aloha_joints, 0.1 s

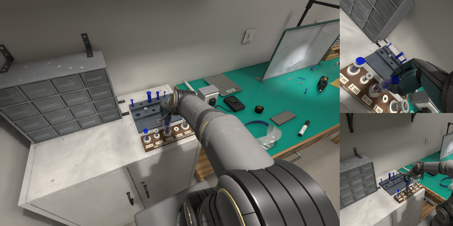R joints 12 -18 1 134 14 26 -21, 414 -38 123, 5 -1 -100, 100 -1 5, 16, tips 12 24 104, 20 51 105, 5 53 105. Torso joints 537. Base. Head -24 46. Camera 12 126 602, 64 -28 -72, -41 -91 0
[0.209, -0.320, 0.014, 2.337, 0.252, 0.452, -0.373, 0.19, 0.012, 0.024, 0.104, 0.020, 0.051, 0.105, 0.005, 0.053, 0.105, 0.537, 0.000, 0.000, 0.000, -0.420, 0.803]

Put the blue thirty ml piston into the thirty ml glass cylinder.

[0.190, -0.292, -0.006, 2.375, 0.277, 0.388, -0.406, 0.01, 0.013, 0.031, 0.102, 0.020, 0.048, 0.104, 0.005, 0.049, 0.103, 0.537, 0.000, 0.000, 0.000, -0.420, 0.802]
